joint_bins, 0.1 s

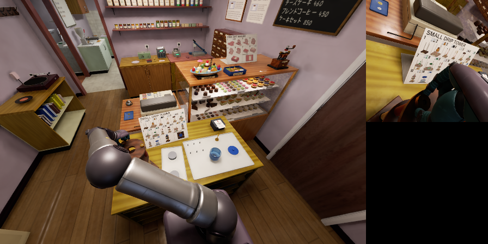R joints -60 59 -33 65 -10 51 82, 596 358 325, -1 1 -100, 85 -53 -1, 12, tips 16 26 124, 16 63 125, 6 44 63, -9 41 57, -21 41 52. Torso joints 910. Base. Camera 20 133 979, 68 -22 -70, -30 -95 0

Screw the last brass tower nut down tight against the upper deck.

134 140 126 104 135 157 149 0 129 124 128 128 133 129 128 127 129 128 128 128 128 128 128 128 128 128 128
